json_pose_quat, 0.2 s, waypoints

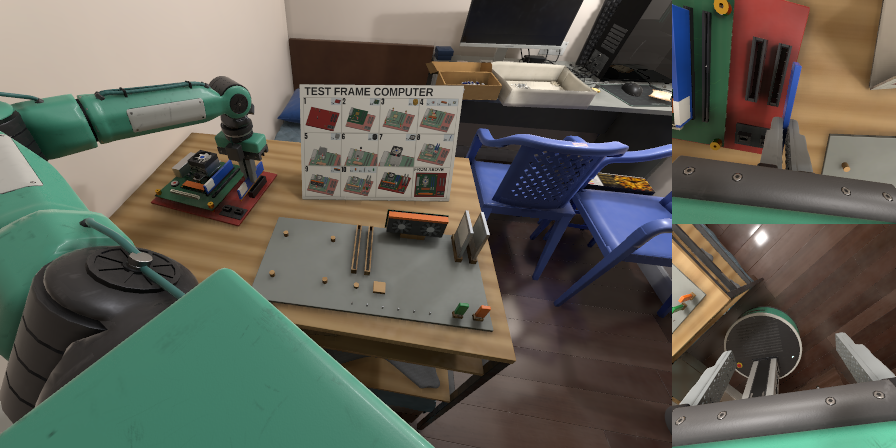R 441 -235 284, 0 0 -100, 0 -100 0, 110. L 442 622 91, -1 0 -100, 41 -91 0, 5. Base. Head 40 47. Camera 114 52 572, 52 44 -73, 64 -77 0
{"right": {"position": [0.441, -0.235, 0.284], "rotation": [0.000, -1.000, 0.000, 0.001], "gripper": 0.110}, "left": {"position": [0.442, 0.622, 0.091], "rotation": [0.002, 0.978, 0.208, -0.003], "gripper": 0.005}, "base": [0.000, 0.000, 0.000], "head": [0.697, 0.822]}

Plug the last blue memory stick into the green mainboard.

{"right": {"position": [0.442, -0.235, 0.284]}, "left": {"position": [0.433, 0.683, 0.089], "rotation": [-0.005, 0.980, 0.198, -0.002], "gripper": 0.000}}
